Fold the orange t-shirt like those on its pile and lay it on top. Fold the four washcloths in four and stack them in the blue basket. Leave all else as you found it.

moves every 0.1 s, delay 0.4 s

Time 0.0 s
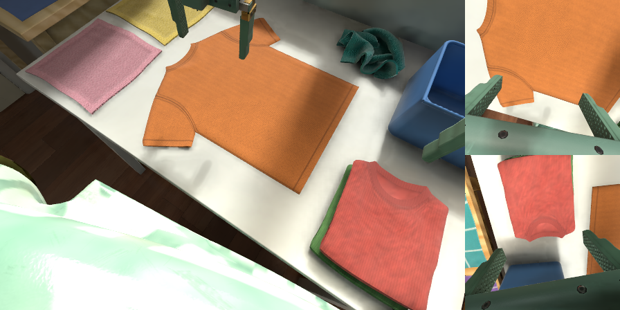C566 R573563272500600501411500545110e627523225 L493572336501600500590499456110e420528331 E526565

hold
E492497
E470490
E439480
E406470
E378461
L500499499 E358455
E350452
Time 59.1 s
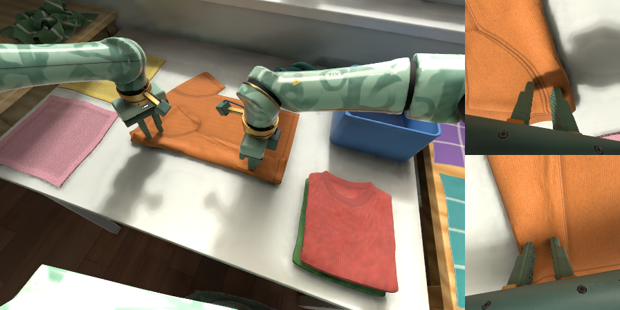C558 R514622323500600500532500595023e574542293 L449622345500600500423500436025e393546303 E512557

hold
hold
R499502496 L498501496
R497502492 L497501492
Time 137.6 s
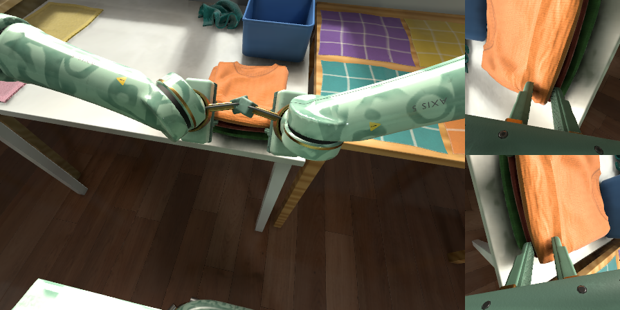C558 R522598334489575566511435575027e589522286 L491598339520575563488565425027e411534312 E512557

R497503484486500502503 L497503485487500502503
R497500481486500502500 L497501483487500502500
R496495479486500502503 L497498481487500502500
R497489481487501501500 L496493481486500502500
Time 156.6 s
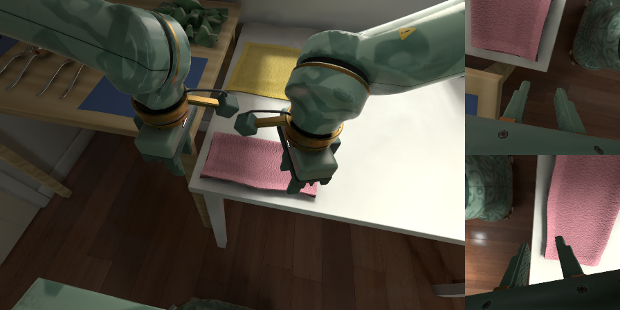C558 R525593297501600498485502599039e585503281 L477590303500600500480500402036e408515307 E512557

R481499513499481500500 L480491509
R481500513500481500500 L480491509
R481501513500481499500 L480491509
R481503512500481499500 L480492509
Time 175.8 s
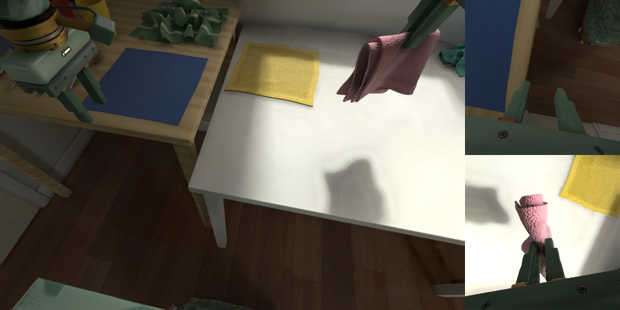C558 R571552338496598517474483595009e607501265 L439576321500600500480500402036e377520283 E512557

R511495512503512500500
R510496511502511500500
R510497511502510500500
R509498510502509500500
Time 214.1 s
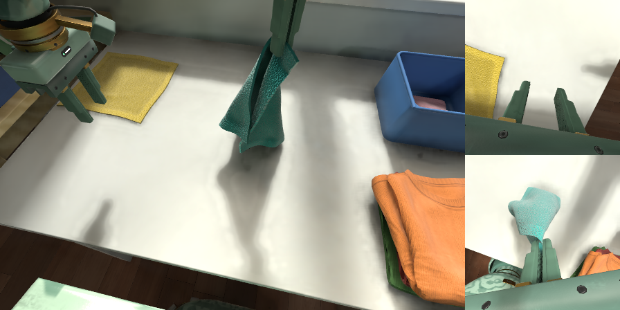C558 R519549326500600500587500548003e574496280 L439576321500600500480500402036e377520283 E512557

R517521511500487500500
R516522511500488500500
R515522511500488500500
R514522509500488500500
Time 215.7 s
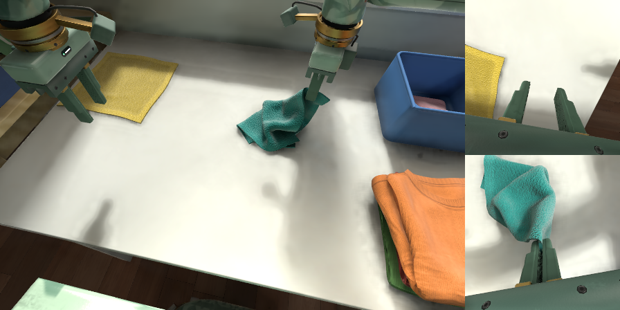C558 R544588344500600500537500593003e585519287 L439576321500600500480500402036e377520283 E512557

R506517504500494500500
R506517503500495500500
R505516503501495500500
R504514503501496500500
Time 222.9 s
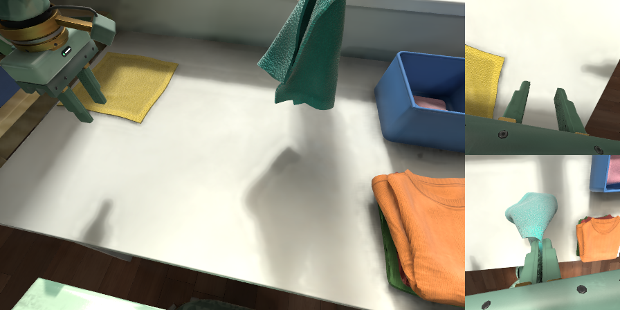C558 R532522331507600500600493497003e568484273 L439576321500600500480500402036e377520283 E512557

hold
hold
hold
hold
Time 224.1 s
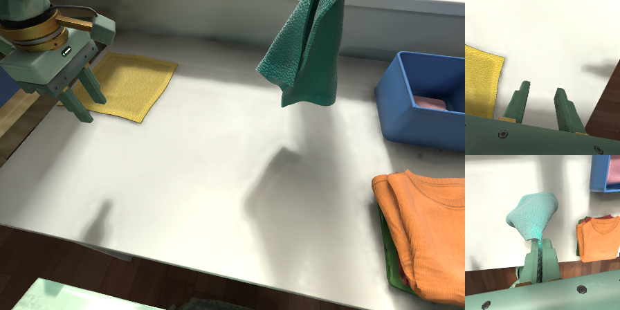C558 R532522331507600500600493497003e568484273 L439576321500600500480500402036e377520283 E512557

hold
hold
hold
hold
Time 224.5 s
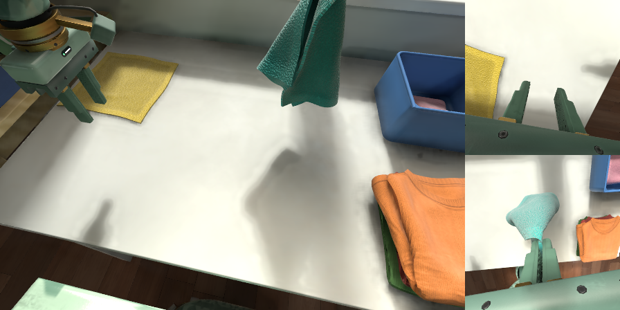C558 R532522331507600500600493497003e568484273 L439576321500600500480500402036e377520283 E512557

hold
hold
hold
hold
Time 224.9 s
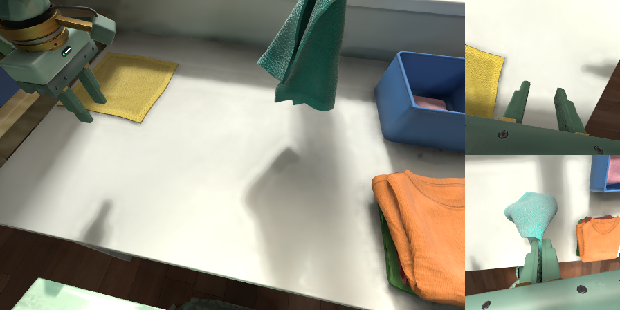C558 R532522331507600500600493497003e568484273 L439576321500600500480500402036e377520283 E512557

hold
hold
hold
hold
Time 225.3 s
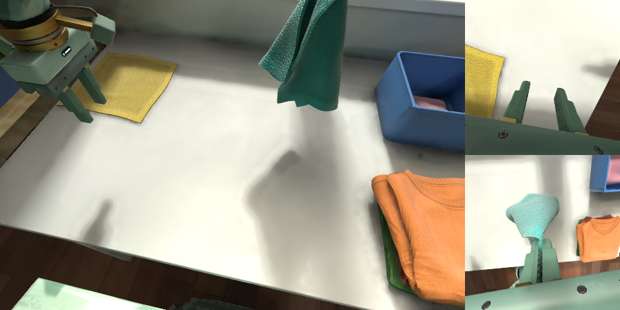C558 R532522331507600500600493497003e568484273 L439576321500600500480500402036e377520283 E512557

hold
hold
hold
hold
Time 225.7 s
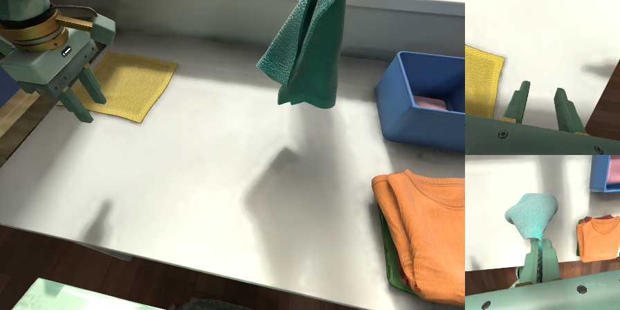C558 R532522331507600500600493497003e568484273 L439576321500600500480500402036e377520283 E512557

hold
hold
hold
hold
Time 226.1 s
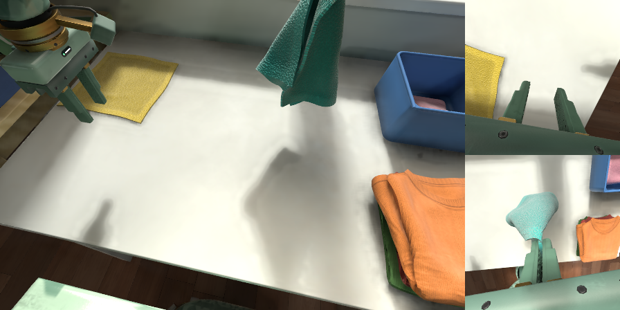C558 R532522331507600500600493497003e568484273 L439576321500600500480500402036e377520283 E512557

hold
hold
hold
hold
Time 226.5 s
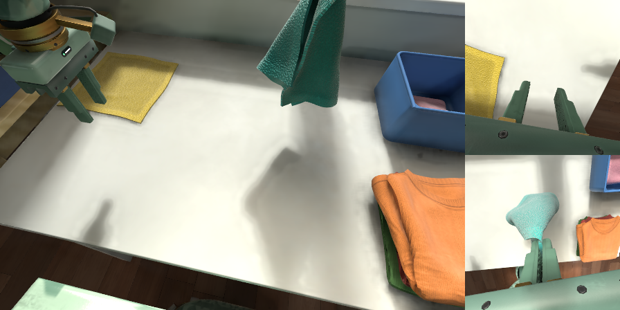C558 R532522331507600500600493497003e568484273 L439576321500600500480500402036e377520283 E512557

hold
hold
hold
hold
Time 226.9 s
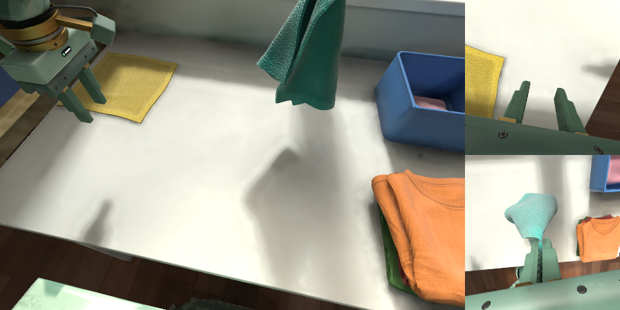C558 R532522331507600500600493497003e568484273 L439576321500600500480500402036e377520283 E512557

hold
hold
hold
hold
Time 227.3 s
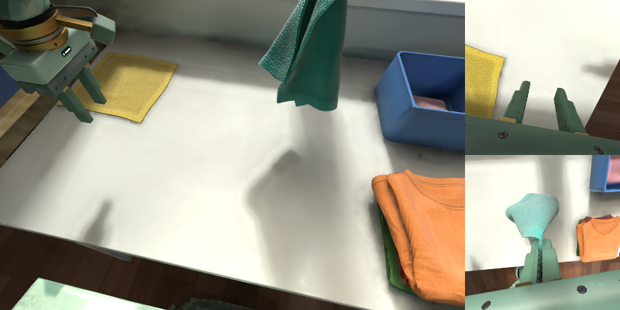C558 R532522331507600500600493497003e568484273 L439576321500600500480500402036e377520283 E512557

hold
hold
hold
hold
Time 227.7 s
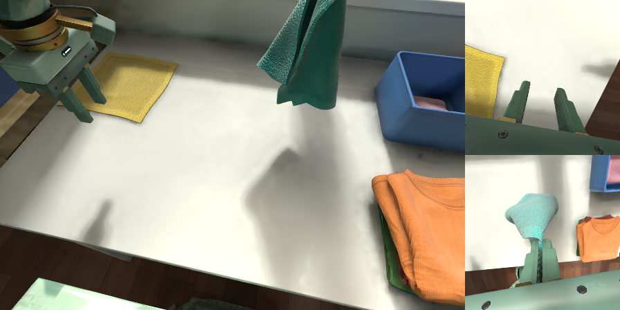C558 R532522331507600500600493497003e568484273 L439576321500600500480500402036e377520283 E512557

hold
hold
hold
hold
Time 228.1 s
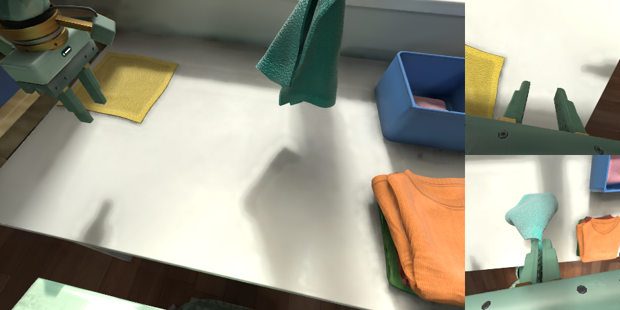C558 R532522331507600500600493497003e568484273 L439576321500600500480500402036e377520283 E512557

L504499500499500496500
L509499501498500492500
L512499503498500490500
L514499503498500489500
L517499503498500487500
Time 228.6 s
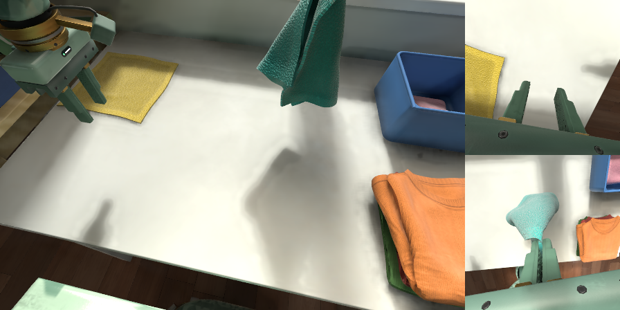C558 R532522331507600500600493497003e568484273 L439576321500600500480500402036e377520283 E512557

L519498503498500486500
L521498503497500485500
L522498503497500484503
L524498503497501484500
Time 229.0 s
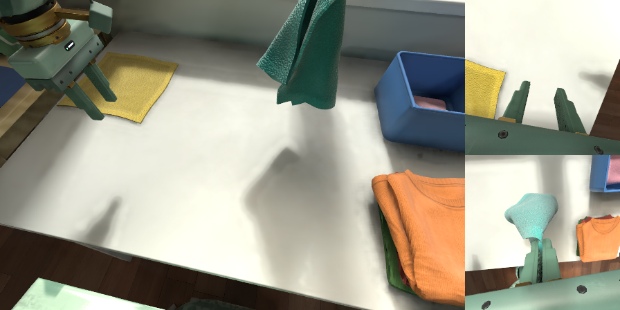C558 R532522331507600500600493497003e568484273 L445575322515599496480500402036e377522283 E512557

L526498503497500483500
L529497504496500482500
L529497504496500482500
L530497503497500482500
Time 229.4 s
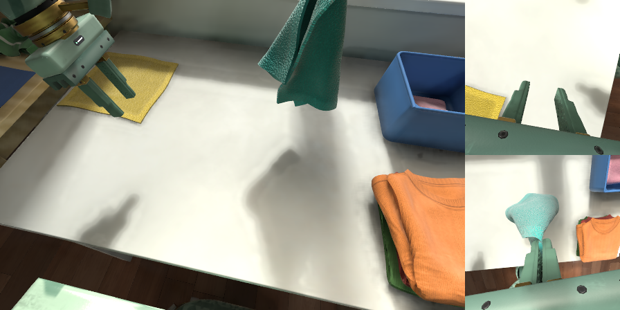C558 R532522331507600500600493497003e568484273 L454575324537593492480500402039e376525283 E512557

L531496503497500481500
L532496503497500481500e508507510
L533496503496500482500
L533496503496500482500
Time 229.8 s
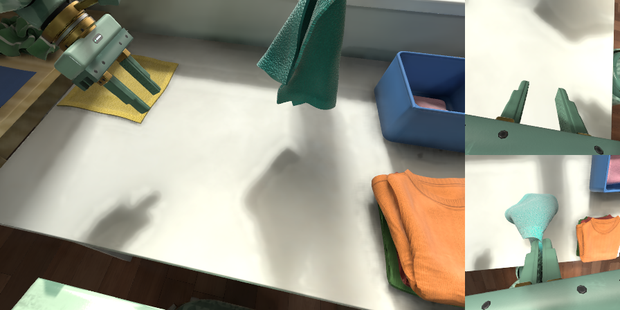C558 R532522331507600500600493497003e568484273 L466574326559580487479499402039e378528286 E512557

L534497503496500482500e511523513
L535496503497500483500e514529514
L534496501497501484500e514532512
L534495501497500485500e516533511
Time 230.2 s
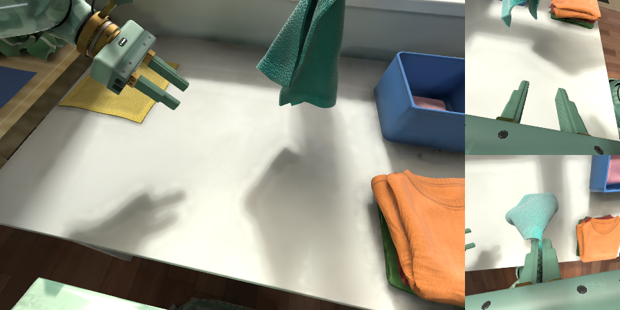C558 R532522331507600500600493497003e568485273 L480573328578561482478500402039e381532290 E512557

L533496501497500485500e517534509
L530496501497500486500e519533508
L528496501497500488500e519531506
L525496501498500489500e519528504
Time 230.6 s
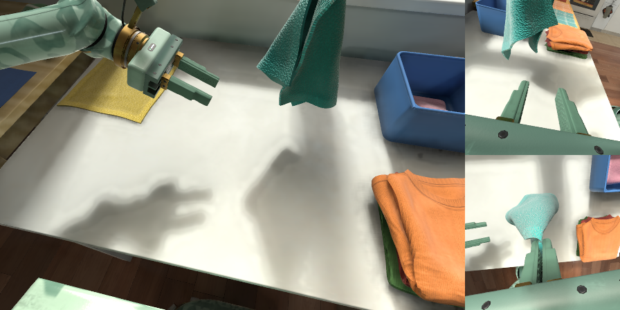C558 R532522331507600500600493497003e568484273 L496571329591537479477500403039e388546297 E512557

L521497500498500491500e517525503
L513498499499500495500e511516501
hold
hold
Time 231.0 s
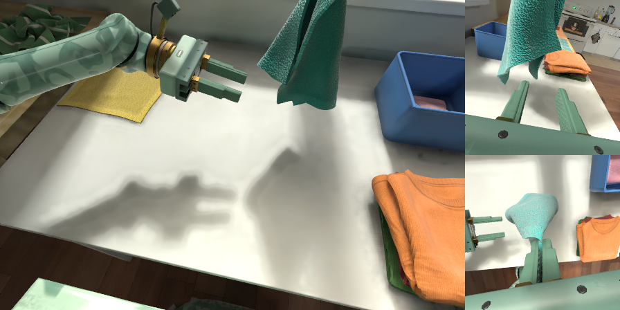C558 R532522331507600500600493497003e568484273 L507569329595521477477500403039e394556299 E512557

hold
hold
hold
hold
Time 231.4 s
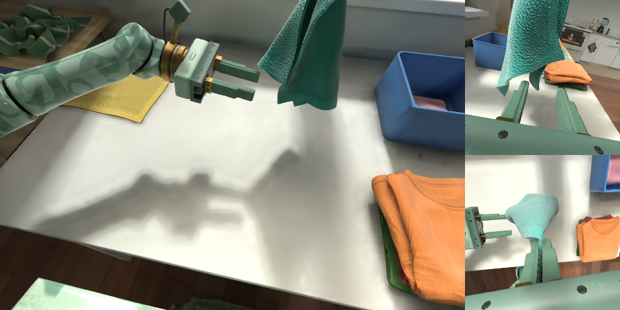C558 R532522331507600500600493497003e568485273 L512569330596514477477500403039e399563300 E512557

hold
hold
hold
hold
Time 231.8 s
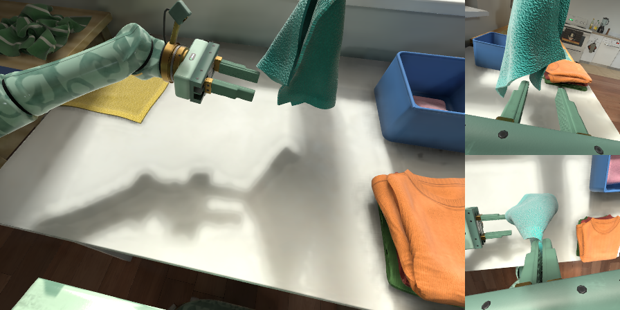C558 R532522331507600500600493497003e568485273 L512569330596514477477500403039e399563300 E512557

hold
L506500498
L513501497e510511502
L518502496e515515502
L520503496500500500497e517515503
L521502495e518513503
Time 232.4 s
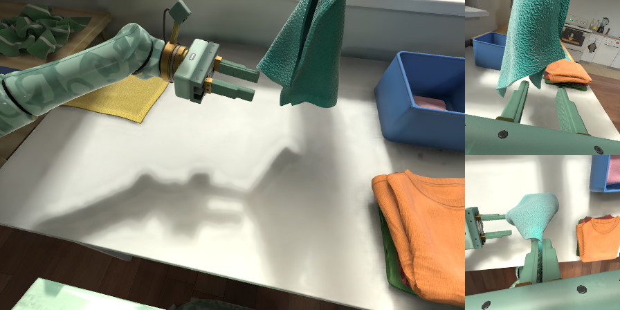C558 R532522331507600500600493497003e568485273 L512569330596514477477500403039e399563300 E512557

L522503495e518513503
L519502497
L515502497
L508500498
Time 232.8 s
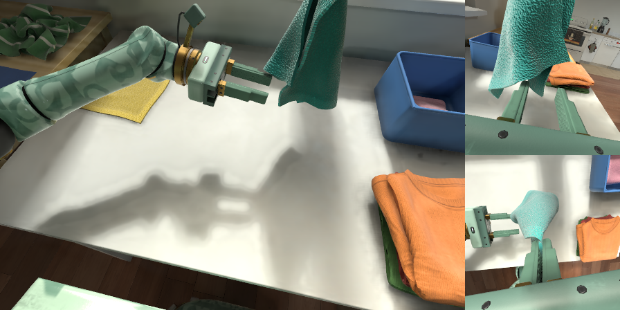C558 R532522331507600500600493497003e568484273 L518570328596514477477500403036e405568301 E512557

hold
hold
L500500499500500500488
hold
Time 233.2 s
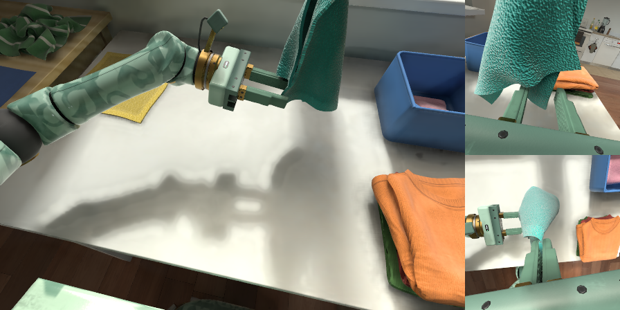C558 R532522331507600500600493497003e568484273 L526571327596514477477500403036e411572302 E512557

L500499499
hold
hold
hold
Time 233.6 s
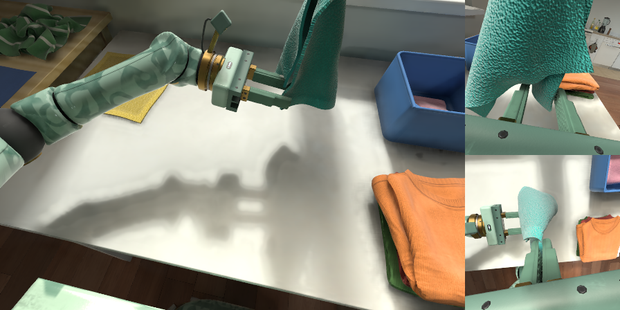C558 R532522331507600500600493497003e568484273 L527571327596514477477500403036e412572303 E512557

L500500500500500500490
L500499500500500500490
L500499499500500500497
hold
